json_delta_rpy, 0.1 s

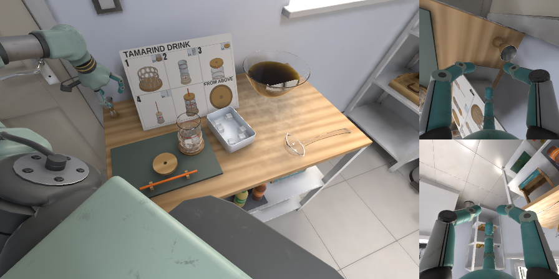R 448 -346 200, 42 -4 -91, 54 82 21, 34, tips 0 -25 146, 21 12 147, -22 13 147. L 350 671 147, 22 15 -96, -22 97 11, 59, tips 0 38 147, 33 -19 147, -33 -19 147. Base. Head 35 52. Camera 85 44 633, 50 35 -79, 57 -82 0

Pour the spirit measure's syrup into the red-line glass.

{"right": {"position": {"x": 0.1, "y": 0.4, "z": 0.1}}, "left": {"position": {"x": 1.4, "y": 11.6, "z": -7.9}, "rotation": {"roll": 0.2, "pitch": 0.3, "yaw": 0.3}}}
